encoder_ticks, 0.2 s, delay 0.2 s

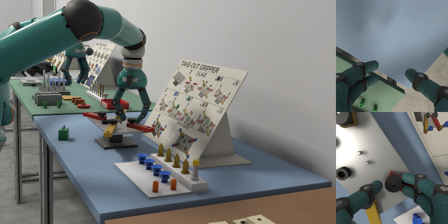R joints 145 58 -105 95 119 -78 83, 522 -110 950, 0 1 -100, 91 -41 0, 30, tips 0 -23 145, 12 23 147, -12 23 147. L joints 134 104 -81 121 -64 101 -94, 392 335 1005, 0 0 -100, -78 -63 0, 41, tips 0 30 145, 12 -29 146, -12 -29 146. Torso joints 366. Base. Camera 250 -1367 1217, 29 94 -19, 96 -29 5
3694,2710,854,3131,3398,1156,2994,30,0,-23,145,12,23,147,-12,23,147,3572,3237,1124,3420,1316,3194,979,41,0,30,145,12,-29,146,-12,-29,146,366,0,0,2048

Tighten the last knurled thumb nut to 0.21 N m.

3645,2723,926,3136,3358,1119,2404,30,0,-24,145,12,24,147,-12,23,147,3572,3237,1124,3420,1316,3195,979,41,0,29,146,12,-29,146,-12,-28,147,366,0,0,2048
